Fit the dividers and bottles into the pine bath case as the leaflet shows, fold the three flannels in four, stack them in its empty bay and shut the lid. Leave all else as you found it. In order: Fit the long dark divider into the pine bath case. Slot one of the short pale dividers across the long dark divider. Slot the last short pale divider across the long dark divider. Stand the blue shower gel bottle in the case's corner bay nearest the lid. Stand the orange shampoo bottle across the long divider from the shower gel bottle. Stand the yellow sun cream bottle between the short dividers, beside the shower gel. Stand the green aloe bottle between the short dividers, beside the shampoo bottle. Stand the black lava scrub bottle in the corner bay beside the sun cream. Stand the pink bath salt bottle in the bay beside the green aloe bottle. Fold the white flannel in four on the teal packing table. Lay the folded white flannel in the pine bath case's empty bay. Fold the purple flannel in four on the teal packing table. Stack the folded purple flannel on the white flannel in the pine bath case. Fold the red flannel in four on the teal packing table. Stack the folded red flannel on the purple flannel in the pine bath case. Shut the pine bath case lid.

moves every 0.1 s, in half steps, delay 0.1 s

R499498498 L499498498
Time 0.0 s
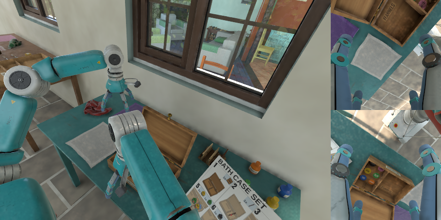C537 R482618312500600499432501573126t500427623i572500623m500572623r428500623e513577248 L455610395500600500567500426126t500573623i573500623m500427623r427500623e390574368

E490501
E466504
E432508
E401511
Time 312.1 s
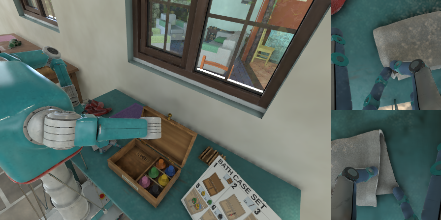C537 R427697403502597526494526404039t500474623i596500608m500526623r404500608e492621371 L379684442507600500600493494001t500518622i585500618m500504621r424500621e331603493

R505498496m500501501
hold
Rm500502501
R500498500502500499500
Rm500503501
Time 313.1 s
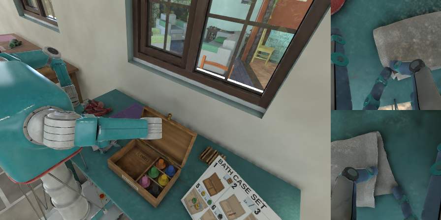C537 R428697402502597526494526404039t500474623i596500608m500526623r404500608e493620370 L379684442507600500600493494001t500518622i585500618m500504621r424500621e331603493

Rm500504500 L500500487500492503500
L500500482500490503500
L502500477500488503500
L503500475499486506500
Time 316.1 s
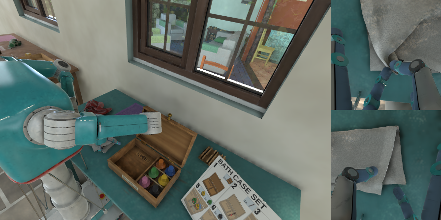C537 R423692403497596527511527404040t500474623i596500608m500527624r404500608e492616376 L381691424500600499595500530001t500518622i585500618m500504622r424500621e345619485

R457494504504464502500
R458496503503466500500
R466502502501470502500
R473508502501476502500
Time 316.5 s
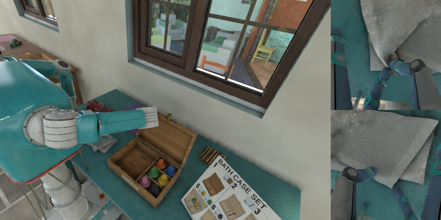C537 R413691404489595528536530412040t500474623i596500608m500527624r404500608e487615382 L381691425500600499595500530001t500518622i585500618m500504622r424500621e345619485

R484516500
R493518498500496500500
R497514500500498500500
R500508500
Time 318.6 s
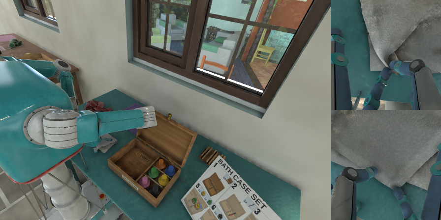C537 R411697403485595527546531416040t500474623i596500608m500527624r404500608e486617383 L381691424500600499595500530001t500518622i585500618m500504622r424500621e345619485

R509500492
R509500492
R509498492
R509498492
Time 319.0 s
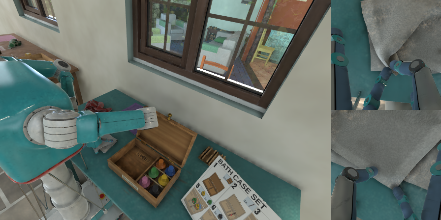C537 R413697401485595527546531416039t500474623i596500608m500526623r404500608e487617381 L381691424500600499595500530001t500518622i585500618m500504622r424500621e345619485

R509500492m500501500
R506500492
R508500494
R511500494
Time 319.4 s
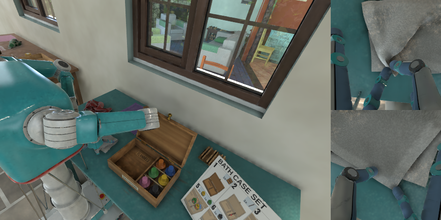C537 R415697400485595527546531416039t500474623i596500608m500526623r404500608e489616380 L381691424500600499595500530001t500518622i585500618m500504622r424500621e345619485

R511500494m500502500
R509500495
R510500497
R512500496m500503501
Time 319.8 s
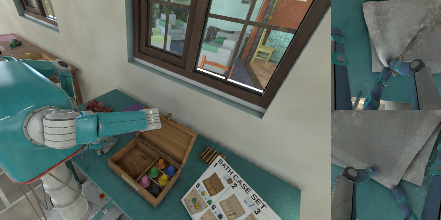C537 R417698399485595527546531416038t500474623i596500608m500525622r404500608e490615378 L381691424500600499595500530001t500518622i585500618m500504622r424500621e345619485

R512500496m500504501
R510500497
R510500500
R510500500m500505502
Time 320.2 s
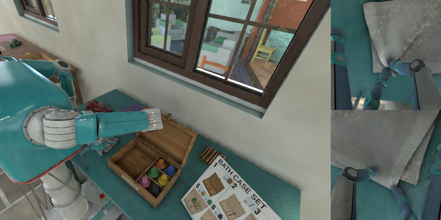C537 R420698398485595527546531416038t500474623i596500608m500524622r404500608e492614376 L381691424500600499595500530001t500518622i585500618m500504622r424500621e345619485

R510500502
R510500502m500506502
R510500502
R508500504m500507503
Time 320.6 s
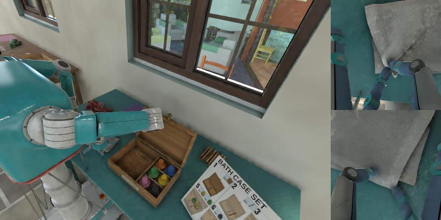C537 R422698399485595527546531416038t500474623i596500608m500525622r404500608e493613375 L381691424500600499595500530001t500518622i585500618m500504622r424500621e345619485

hold
R503500500
Rm500507503
Rm500508502
hold
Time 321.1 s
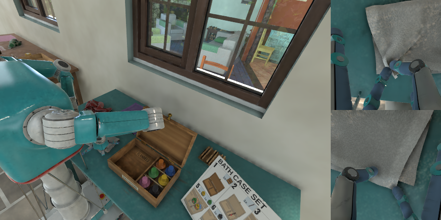C537 R423698399485595526546530416038t500474623i596500608m500525623r404500608e494612375 L381691424500600499595500530001t500518622i585500618m500504622r424500621e345619485

Rm500509502
R503502500 L500500497
R504500502 L500502497500498500500
R507500502m500510503 L500504497
R507500502 L502506496500498500500
R507500502 L501508494502496499500
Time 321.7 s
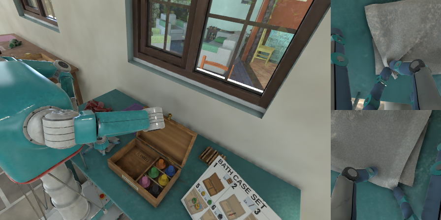C537 R423697399485595527546530416039t500474623i596500608m500526623r404500608e494611374 L381692424500600499595500531001t500518622i585500618m500504622r424500621e345620485

R508502504m500509502 L501510494502496499500
R510502502 L501510494500496500500
R510500502 L502510496500496500500
R510500502 L502510496500496500500
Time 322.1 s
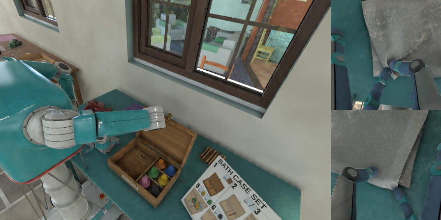C537 R425697400485595527546531416040t500474623i596500608m500527623r404500608e495610374 L382695423500600500594500534001t500518622i585500618m500504622r424500621e345622483

R507502502 L502508496500496500500
R507502502m500507502 L501504494
Rm500506502 L500502497500498500500
L500500497
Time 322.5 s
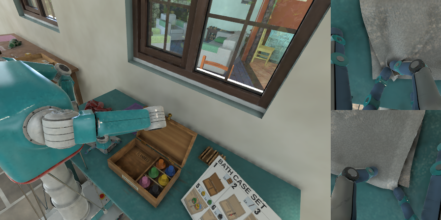C537 R426697400485595526546530416041t500474623i596500608m500528623r404500608e495609373 L382697422501600500593500536001t500518622i585500618m500504622r424500621e345624482

hold
Rm500506502
hold
Rm500505502
L500500500t500480489m500525477
Lt500488493i503500498m500513488r495500498
Lt500502499i508500494m500486500r489500494
Lt500513501m500465503r485500491
Rm500505502 Lt500516502i505500496m500468501
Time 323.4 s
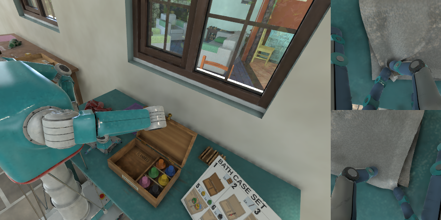C537 R426697400485595526546530416041t500474623i596500608m500527623r404500608e495609373 L382697422500600500593500536002t500517621i587500616m500502621r420500620e345625482

Lt500516502i504500497m500472501r490500493
Lt500508501i504500496m500486500
Rm500504502 Li504500496m500494501r495500496
Rm500504501 Lr496500497
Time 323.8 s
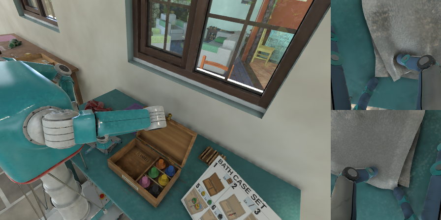C537 R426697400485595526546530416040t500474623i596500608m500527623r404500608e495609373 L382697422500600500593500536050t500533623i594500611m500470623r407500611e345625482

hold
hold
Lt500499501
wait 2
L500498500t500499500
hold
L500498500
Lt500499499
R501500502
R501496502m500503502 L500494500
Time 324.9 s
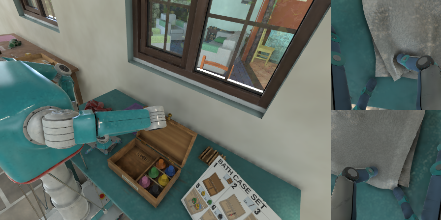C537 R427697400485595526546530416040t500474623i596500608m500527623r404500608e495609373 L382697422500600500593500536051t500532624i593500612m500468624r403500608e345625482

R500492500m500503501 L498490501
R500482500500502500500 L497482503
R500474500500504500500 L494474502
R500464500497506500500m500499500 L492466506
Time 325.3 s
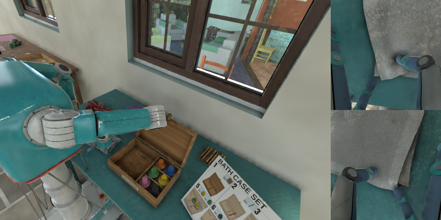C537 R427696401485595526545530416042t500474623i596500608m500529624r404500608e496607373 L382695423500600500593500536050t500532623i593500612m500468624r403500608e345624483

R500458500494510499500m500497499 L490462510
R504454502492514496500 L484462515
R507456502489518496500 L479462522
R507456502486524496500 L475464526
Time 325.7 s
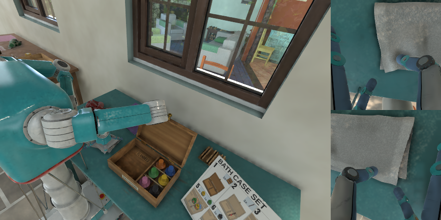C537 R428688401488596524539527412041t500474623i596500608m500528624r404500608e496601375 L380688425500600500593500536050t500532623i593500612m500468624r403500608e343619486

R508458504485528497500 L474466529e468462521
R508460504483528495500 L471468531
R511460504483528495500 L470470532
R508462504483528495500 L471472531
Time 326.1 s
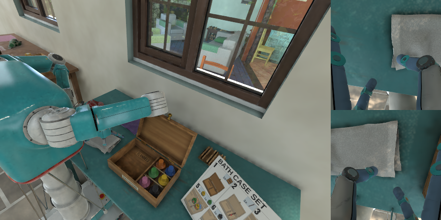C537 R430679402495599515522516404040t500474623i596500608m500527623r404500608e495592378 L375681431500600500593500536050t500532623i593500612m500468624r403500608e335611491

R508464504485526497500 L474474529
R507472502487522497500 L478478523
R507478502490518498500 L481482518
R504484502493510498500 L489486512
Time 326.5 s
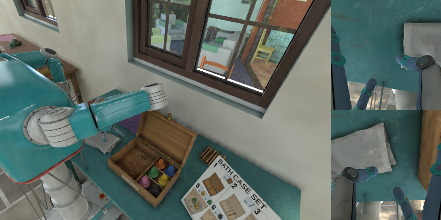C537 R432672402499600504503505400040t500474623i596500608m500527623r404500608e494586379 L369676438501600500593500536050t500532623i593500612m500468624r403500608e326605494

R503488500496506498500 L492492506
L497496503
hold
hold
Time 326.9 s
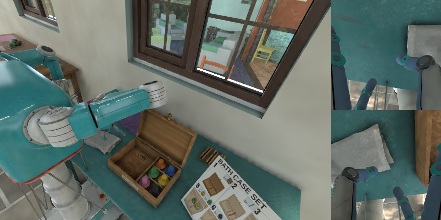C537 R433670402500600501497501400040t500474623i596500608m500527623r404500608e493584380 L367674440500600500593500536050t500532623i593500612m500468624r403500608e323602494

R502496496500502500500 L505496496500502500500t500496500m500505499
R505492493500504500500 L511496494500506500500
R512484490500508500500 L521498491500510500500t500496500
R520478484500510500500 L534498488501516502500m500505499
